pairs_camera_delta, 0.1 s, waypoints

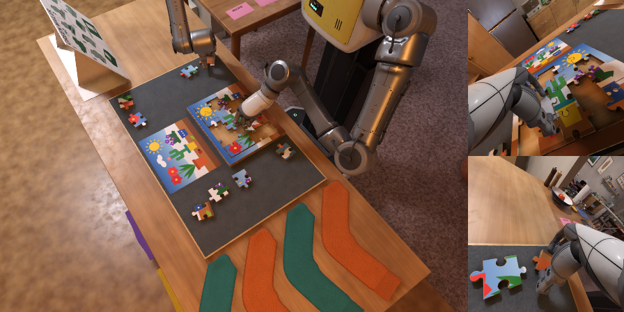R -114 -387 1409, 0 49 87, 5 -87 48, 30, tips 14 19 122, 16 83 124, 7 47 80, -11 43 71. L 45 -124 1239, -6 46 89, 82 -49 31, 26, tips 15 -21 123, 17 -78 124, 7 -49 68, -11 -47 60. Base. Camera 1896, 0 -49 -87

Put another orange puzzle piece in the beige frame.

R: position x=+0 y=+0 z=+0 grip=-6 thumb thumb_x=+1 thumb_y=+4 thumb_z=+0 index index_x=+1 index_y=-5 index_z=+0 middle middle_x=+0 middle_y=+0 middle_z=+0 ring ring_x=+0 ring_y=+0 ring_z=-1 | L: position x=+0 y=+0 z=+0 grip=-15 thumb thumb_x=+0 thumb_y=-2 thumb_z=+0 index index_x=+0 index_y=+1 index_z=+0 middle middle_x=+0 middle_y=+0 middle_z=+1 ring ring_x=+0 ring_y=+0 ring_z=+0 | base forward=+1 left=+1 turn_left=+0.0
